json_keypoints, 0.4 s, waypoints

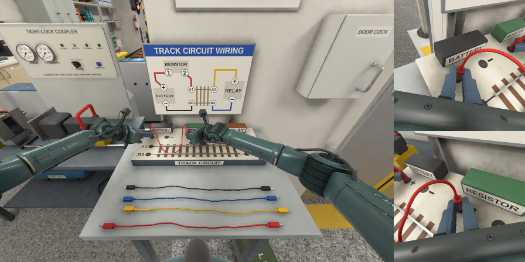R 671 35 883, 65 54 -53, 64 -76 1, 12. L 669 221 889, 65 -53 -55, -64 -77 -2, 12. Base. Head 0 37. Camera 112 -1 1319, 80 0 -60, 0 -100 0
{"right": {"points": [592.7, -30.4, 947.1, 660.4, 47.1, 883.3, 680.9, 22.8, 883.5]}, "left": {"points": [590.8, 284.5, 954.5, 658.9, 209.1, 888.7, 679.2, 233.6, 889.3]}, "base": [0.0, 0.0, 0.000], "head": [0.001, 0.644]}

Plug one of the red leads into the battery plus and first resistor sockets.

{"right": {"points": [595.5, -28.2, 930.4, 664.7, 43.0, 862.3, 677.6, 27.7, 862.3]}, "left": {"points": [594.5, 283.5, 935.1, 663.5, 213.2, 865.8, 676.4, 228.5, 866.1]}}
